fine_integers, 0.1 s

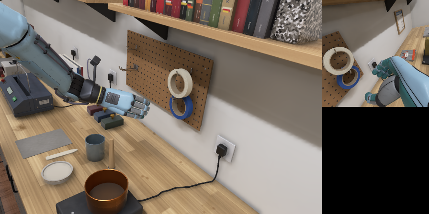R 349 690 323, -15 85 -50, 96 24 13, 48, tips 15 14 124, 21 76 125, 4 78 125, -12 80 122, -27 82 109. Camera 973 231 712, -66 60 -46, 63 77 9
34936,68981,32325,-13056,-18164,-9021,4786,1516,1428,12424,2106,7624,12536,379,7804,12486,-1245,8020,12172,-2735,8220,10940

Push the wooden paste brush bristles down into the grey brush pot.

34608,66724,30856,-13764,-20260,-7443,5016,1527,1408,12411,2104,7905,12554,378,7906,12522,-1248,8035,12166,-2723,8269,10932
